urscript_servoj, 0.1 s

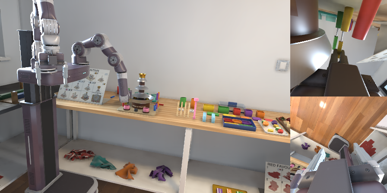R joints 46 -11 43 100 0 48 0, 277 -409 1136, 0 0 -100, -71 -70 0, 94. L joints 2 65 60 47 104 -92 172, 324 413 925, -28 96 -1, -96 -28 1, 11. Torso joints 820. Base. Camera 896 -1207 1337, -24 94 -25, 96 26 6
servoj([0.7964, -0.1842, 0.7431, 1.7470, 0.0047, 0.8385, -0.0036]) # right
rq_move(0) # right
servoj([0.0336, 1.1368, 1.0449, 0.8192, 1.8223, -1.5997, 2.9992]) # left
rq_move(225) # left
set_torso([0.820])
set_base([0.000, 0.000, 0.0000])

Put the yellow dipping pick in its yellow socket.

servoj([0.7948, -0.1844, 0.7430, 1.7470, 0.0042, 0.8387, -0.0016]) # right
servoj([0.0328, 1.1630, 1.0354, 0.8022, 1.8222, -1.5983, 2.9985]) # left
rq_move(233) # left
